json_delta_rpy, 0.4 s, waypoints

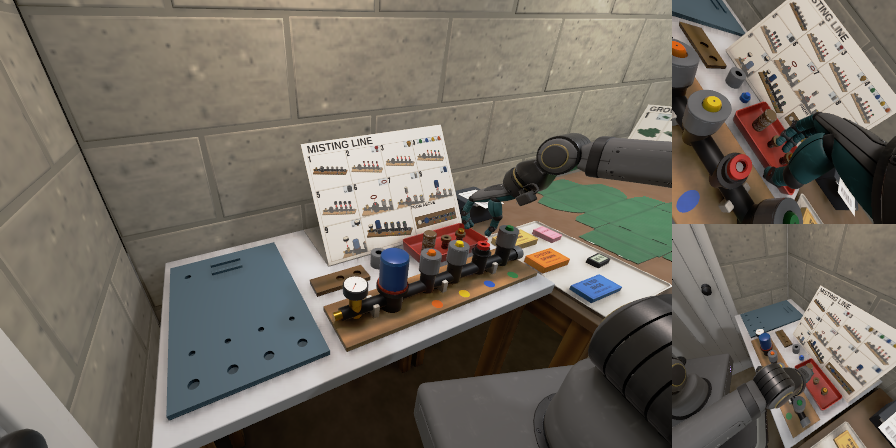R 470 -48 929, 0 0 -100, 85 52 0, 31, tips 13 17 104, 20 62 105, 5 61 105. Camera -81 320 1283, 86 -8 -50, -11 -99 -3

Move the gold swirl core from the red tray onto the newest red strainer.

{"arm": {"position": {"x": 89.2, "y": -16.2, "z": -32.9}, "rotation": {"roll": -0.2, "pitch": -0.3, "yaw": -0.1}, "grip": 0.32, "thumb": {"thumb_x": -0.1, "thumb_y": 3.7, "thumb_z": -0.2}, "index": {"index_x": 0.0, "index_y": -2.7, "index_z": -0.2}, "middle": {"middle_x": 0.0, "middle_y": -2.3, "middle_z": -0.5}}}
